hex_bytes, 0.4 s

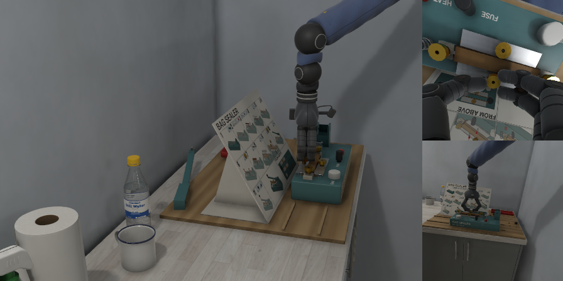R 270 556 1462, 0 100 0, -12 0 -99, 16, tips 0 -21 159, 15 17 160, -15 19 160. Base. Camera 657, -1 32 95, 100 3 0

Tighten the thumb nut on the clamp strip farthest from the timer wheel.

7F87FE804800800800DA18008008008008207FF800800800800800800
